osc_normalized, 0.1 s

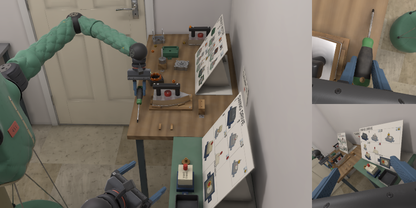R 709 -487 317, 61 76 -22, 71 -65 -27, 110. L 667 302 72, -4 -31 -95, -99 11 0, 32. Base. Camera 757 -1246 1151, -1 80 -60, 100 -3 -5

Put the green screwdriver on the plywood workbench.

[0.000, 0.000, 0.000, 0.000, 0.000, 0.000, -1.00, 0.005, 0.029, -0.070, 0.098, -0.011, 0.001, 0.48, 0.000, 0.000, 0.000]
